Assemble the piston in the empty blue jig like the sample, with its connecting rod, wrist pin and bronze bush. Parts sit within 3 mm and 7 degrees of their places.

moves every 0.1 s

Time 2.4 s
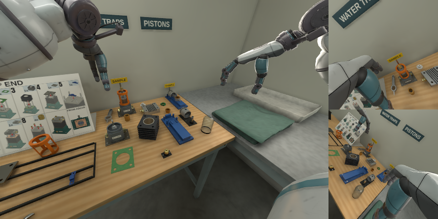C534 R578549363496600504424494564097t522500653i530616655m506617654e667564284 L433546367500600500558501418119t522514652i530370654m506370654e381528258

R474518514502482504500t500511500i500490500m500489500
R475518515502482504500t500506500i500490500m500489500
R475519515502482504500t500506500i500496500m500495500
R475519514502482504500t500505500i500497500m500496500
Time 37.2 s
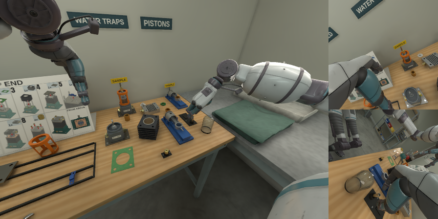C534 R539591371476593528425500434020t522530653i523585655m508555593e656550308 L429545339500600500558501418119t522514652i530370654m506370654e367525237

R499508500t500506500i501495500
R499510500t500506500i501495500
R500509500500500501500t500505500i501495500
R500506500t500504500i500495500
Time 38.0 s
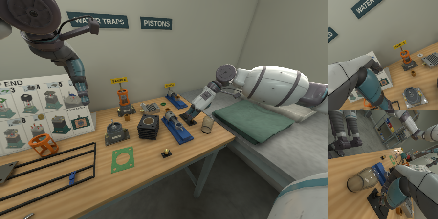C534 R539596371475593528425500434001t521543653i524573655m508555593e656550307 L429545339500600500558501418119t522514652i530370654m506370654e367525237

Rt500505500i500495500
Rt500501500i500499500
Rt501504498i501495498m500500499
Rt501508497i501492497m500499496
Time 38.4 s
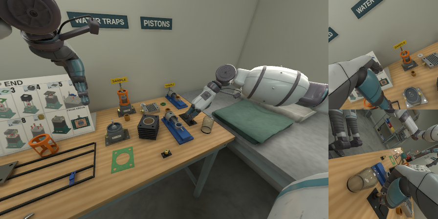C534 R539596371475593528425500434000t521544653i524571655m508555592e656550307 L429545339500600500558501418119t522514652i530370654m506370654e367525237

Rt501511496i502489496
Rm500500496
R500497500t501511497m500500496
R500493500m500500496
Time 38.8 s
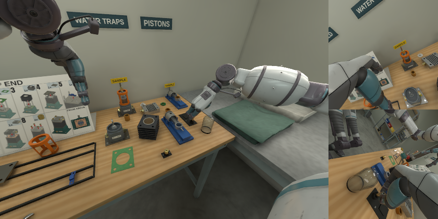C534 R539595371475593528425500434000t521545653i525570655m508554587e656550307 L429545339500600500558501418119t522514652i530370654m506370654e367525237

R500490500t501508498i501492498m500500496
R500489500t501505499i500495499m500500496
R499488500t501504499i500496499m500500496
R497487500t500502500i500498500m500501497
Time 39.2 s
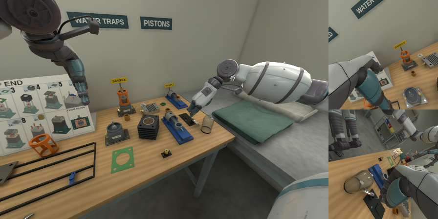C534 R538590371475593528425500434000t522549652i525567654m508554582e656550308 L429545339500600500558501418119t522514652i530370654m506370654e367525237

R487482502499500500500t500503499i500497499m500501498
R476476503499500501500t500499501i500501501m500500512
R465475504499500502500t500502501i500498501m500499512
R458478505498500502500i500498501
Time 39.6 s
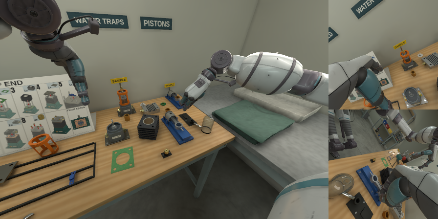C534 R526580372473593527425497434000t521548653i525567656m508554592e650545315 L429545339500600500558501418119t522514652i530370654m506370654e367525237

R456483506t500504500
R462489504499500501500t500505498i501494498m500500499
R480495502t501504499i501496499m500500497
R495499500t501504499i501495499
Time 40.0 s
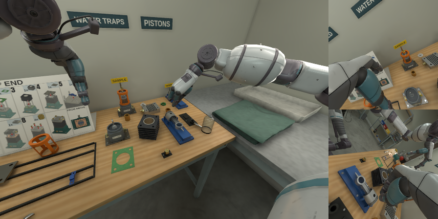C534 R514576373473593525425496434000t521549653i525566655m508554591e642537325 L429546339500600500558500418119t522514652i530370654m506370654e367525237

Rt501505499m500500497
R501500500500500500500m500500497
Rt500504499m500500497 Li499500500m500508500
Ri500496499 Li496500500m500539493
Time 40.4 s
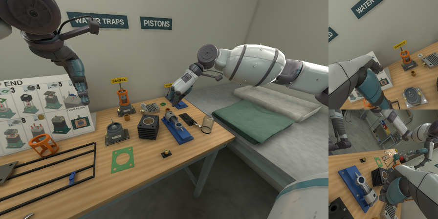C534 R514576373473593525425496434000t521549654i525566655m508554587e641537325 L429546339500600500558501418119t522514652i529370654m506375654e367525237

Li493500499m501567467
Rt501503499i501497499 Li493500499m502562446
Rt500502499i500498499m500500501 Lm501534453
Rt500502499i500499500m500500503 Lm501510471
